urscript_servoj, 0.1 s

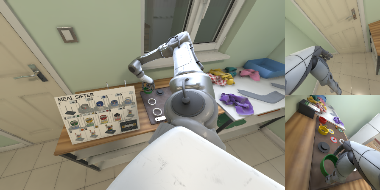R joints 70 82 -100 78 -84 93 -16, 451 -580 76, 0 0 -100, -92 -39 0, 47, tips 11 7 134, 17 93 135, 7 48 68, -11 46 61. L joints 14 81 20 132 80 -94 42, 490 448 372, 0 0 -100, -100 0 0, 104, tips 9 10 133, 25 -112 135, 6 -113 135, -11 -113 131. Torso joints 704. Base. Head -51 45. Camera 105 -64 625, 44 -55 -71, -78 -62 0
servoj([1.2279, 1.4383, -1.7510, 1.3577, -1.4692, 1.6309, -0.2829]) # right
rq_move(139) # right
set_thumb([0.011, 0.007, 0.134]) # right
set_index([0.017, 0.093, 0.135]) # right
set_middle([0.007, 0.048, 0.068]) # right
set_ring([-0.011, 0.046, 0.061]) # right
servoj([0.2501, 1.4179, 0.3503, 2.3065, 1.3980, -1.6431, 0.7383]) # left
rq_move(0) # left
set_thumb([0.009, 0.010, 0.133]) # left
set_index([0.025, -0.112, 0.135]) # left
set_middle([0.006, -0.113, 0.135]) # left
set_ring([-0.011, -0.113, 0.131]) # left
set_torso([0.704])
set_base([0.000, 0.000, 0.0000])
set_head([-0.8982, 0.7865])

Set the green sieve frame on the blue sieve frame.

servoj([1.2359, 1.4367, -1.7467, 1.3537, -1.4581, 1.6468, -0.2702]) # right
rq_move(176) # right
set_thumb([0.011, 0.022, 0.134]) # right
set_index([0.017, 0.078, 0.134]) # right
set_base([0.000, 0.000, 0.0002])
set_head([-0.8954, 0.7862])
